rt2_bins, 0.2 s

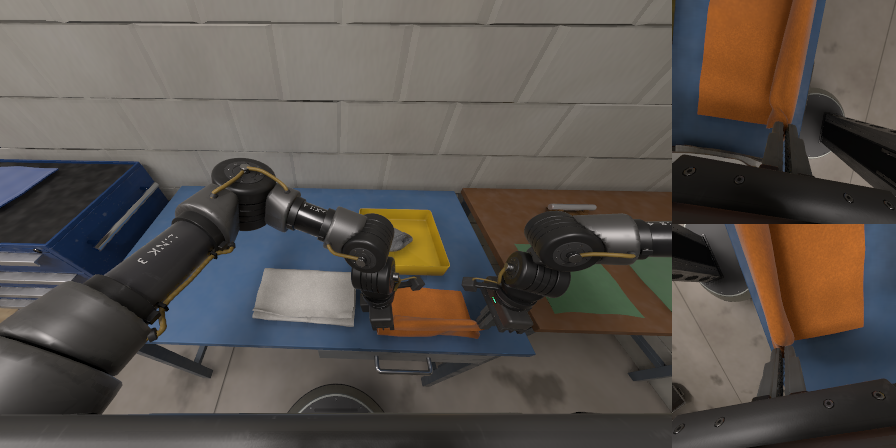R 320 -370 936, -9 1 -100, 99 -9 -9, 4. L 329 -126 928, -9 -25 -96, -99 8 8, 5. Base. Head 0 48. Camera 128 0 1516, 67 0 -74, 0 -100 0

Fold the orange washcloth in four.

0 143 127 119 130 148 128 246 146 127 120 130 147 128 239 128 128 128 128 128
